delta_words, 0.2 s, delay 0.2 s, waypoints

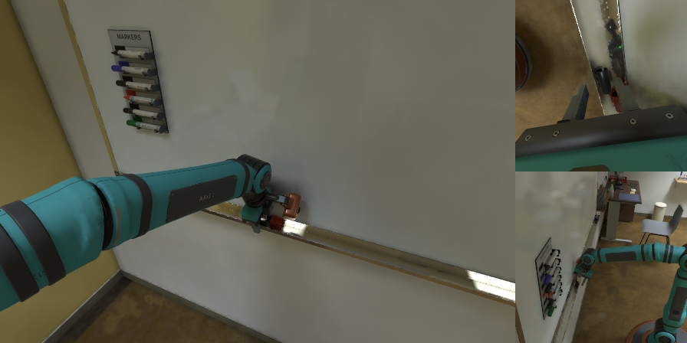R 12 542 594, 12 96 27, 37 -29 88, 45. Camera 1432, 0 52 86, 100 -1 0

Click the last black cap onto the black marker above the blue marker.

R down 12 tipaway 0
